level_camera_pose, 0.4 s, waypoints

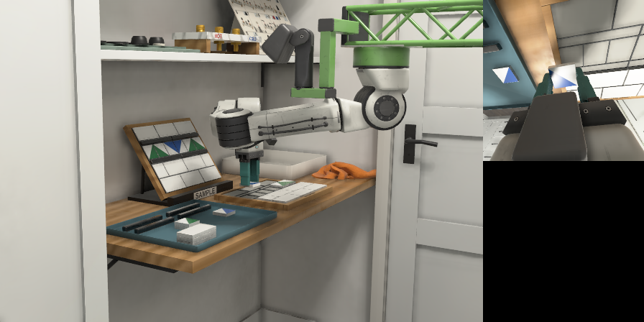R 29 361 1856, 1 100 -5, 50 4 86, 48. Base. Camera 438, 0 16 99, 100 -1 0
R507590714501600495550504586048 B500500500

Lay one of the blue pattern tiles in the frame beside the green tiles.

R513590725498600493583505555038
